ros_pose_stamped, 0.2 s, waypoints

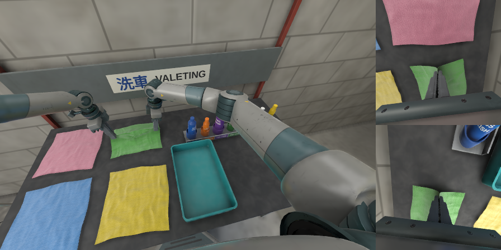R 695 52 61, 0 14 -99, -100 -4 0, 2. L 685 280 59, 0 -14 -99, 100 5 0, 2. Base. Head -12 48. Camera 135 -15 685, 65 -14 -75, -21 -98 0
right_pose: {position: {x: 0.6947, y: 0.0519, z: 0.0606}, orientation: {x: -0.721, y: 0.689, z: 0.050, w: 0.051}}
right_gripper: {position: 0.0025}
left_pose: {position: {x: 0.6850, y: 0.2804, z: 0.0594}, orientation: {x: 0.689, y: 0.721, z: -0.051, w: 0.049}}
left_gripper: {position: 0.0024}
base: {forward: 0.0000, left: 0.0000, turn_left: 0.000}
head: {pan: -0.209, tilt: 0.837}

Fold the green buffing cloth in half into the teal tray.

right_pose: {position: {x: 0.6947, y: 0.0517, z: 0.0959}, orientation: {x: -0.722, y: 0.688, z: 0.049, w: 0.047}}
right_gripper: {position: 0.0000}
left_pose: {position: {x: 0.6851, y: 0.2806, z: 0.0957}, orientation: {x: 0.691, y: 0.719, z: -0.049, w: 0.053}}
left_gripper: {position: 0.0000}
base: {forward: 0.0005, left: -0.0006, turn_left: 0.000}
